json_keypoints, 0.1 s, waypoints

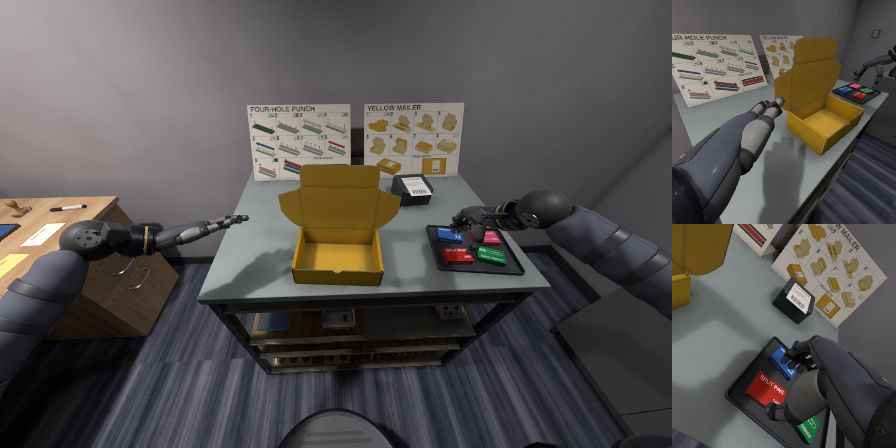R 533 -364 954, 1 0 -100, 100 6 1, 60, tips 15 9 124, 21 84 125, 4 84 125, -13 85 122, -28 87 109. L 466 242 993, -17 -64 -75, -90 42 -16, 29, tips 56 -104 74, 27 -143 97, 4 -154 102, -17 -145 97, -40 -123 85. Base. Head -2 44. Camera 132 -3 1410, 72 -2 -69, -3 -100 0
{"right": {"points": [531.8, -363.5, 1074.1, 492.6, -366.2, 953.8, 572.6, -361.0, 954.3], "thumb": [15.0, 9.0, 124.2], "index": [21.2, 84.3, 125.3], "middle": [3.8, 84.1, 125.1], "ring": [-12.7, 84.6, 121.9], "little": [-27.6, 87.0, 109.4]}, "left": {"points": [486.3, 319.3, 1083.3, 444.2, 252.5, 989.6, 488.2, 232.1, 997.3], "thumb": [55.7, -104.2, 73.9], "index": [26.7, -143.2, 96.8], "middle": [4.2, -153.5, 102.1], "ring": [-17.3, -144.9, 96.9], "little": [-40.3, -122.6, 85.3]}, "base": [0.0, 0.0, 0.000], "head": [-0.034, 0.768]}

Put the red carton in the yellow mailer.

{"right": {"points": [532.5, -373.4, 1068.9, 492.9, -373.5, 948.7, 573.6, -373.7, 949.2], "thumb": [15.1, 9.4, 123.8], "index": [21.2, 84.8, 125.2], "middle": [3.8, 84.2, 125.1], "ring": [-12.7, 84.2, 121.3], "little": [-27.7, 87.0, 109.4]}, "left": {"points": [487.9, 326.5, 1080.1, 445.0, 252.8, 992.3, 489.5, 234.4, 999.5], "thumb": [55.0, -103.8, 74.4], "index": [26.7, -142.8, 96.5], "middle": [3.9, -152.9, 102.2], "ring": [-17.3, -145.1, 96.7], "little": [-40.4, -123.1, 84.7]}, "base": [-0.3, 0.0, 0.000], "head": [-0.022, 0.769]}
